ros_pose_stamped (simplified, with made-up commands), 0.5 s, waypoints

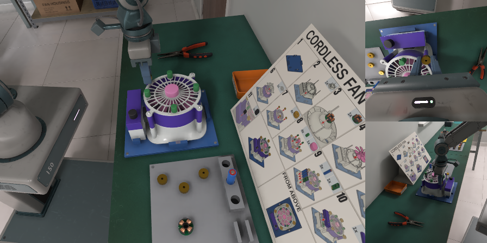R 439 144 123, 0 0 -100, -20 98 0, 23. Camera 605 -336 542, -10 61 -78, 99 10 -5
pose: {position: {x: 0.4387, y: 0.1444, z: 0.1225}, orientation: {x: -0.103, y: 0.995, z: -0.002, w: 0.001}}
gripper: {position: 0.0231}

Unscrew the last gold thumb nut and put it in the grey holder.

pose: {position: {x: 0.4387, y: 0.1441, z: 0.1205}, orientation: {x: 0.278, y: 0.961, z: -0.002, w: 0.000}}
gripper: {position: 0.0381}
